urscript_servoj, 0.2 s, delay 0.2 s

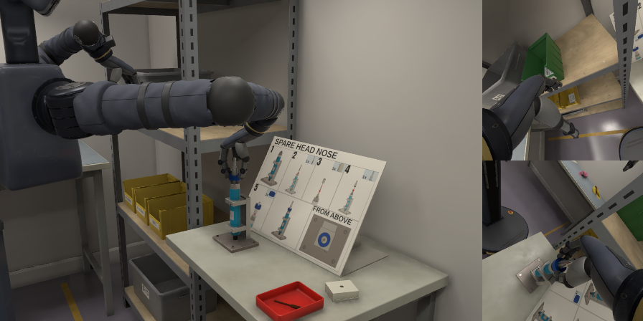R joints 102 64 -108 97 130 -71 -77, 470 -274 204, 0 -1 -100, -16 99 -1, 25, tips 15 26 124, 24 66 125, 6 66 125, -10 43 56, -22 41 51. L joints 115 45 -75 135 88 -101 88, 385 126 389, 0 0 -100, -100 0 0, 96, tips 15 12 123, 21 -106 124, 4 -106 125, -13 -107 122, -28 -104 102. Torso joints 674. Base. Camera -326 -1102 532, 68 69 -25, 71 -71 -1
servoj([1.7736, 1.1245, -1.8801, 1.6875, 2.2646, -1.2355, -1.3358]) # right
rq_move(188) # right
set_thumb([0.015, 0.026, 0.124]) # right
set_index([0.024, 0.066, 0.125]) # right
set_middle([0.006, 0.066, 0.125]) # right
set_ring([-0.010, 0.043, 0.056]) # right
set_little([-0.022, 0.041, 0.051]) # right
servoj([1.9986, 0.7871, -1.3040, 2.3524, 1.5412, -1.7570, 1.5437]) # left
rq_move(0) # left
set_thumb([0.015, 0.012, 0.123]) # left
set_index([0.021, -0.106, 0.124]) # left
set_middle([0.004, -0.106, 0.125]) # left
set_ring([-0.013, -0.107, 0.122]) # left
set_little([-0.028, -0.104, 0.102]) # left
set_torso([0.674])
set_base([0.000, 0.000, 0.0000])

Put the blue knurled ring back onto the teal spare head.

servoj([1.9043, 1.3190, -1.9961, 1.9991, 1.8474, -0.8388, -0.4219]) # right
rq_move(227) # right
set_thumb([0.017, 0.040, 0.121]) # right
set_index([0.023, 0.059, 0.123]) # right
set_middle([0.006, 0.060, 0.123]) # right
set_little([-0.021, 0.041, 0.051]) # right
servoj([1.9993, 0.7867, -1.3039, 2.3508, 1.5415, -1.7577, 1.5423]) # left
set_base([0.000, 0.000, 0.0001])
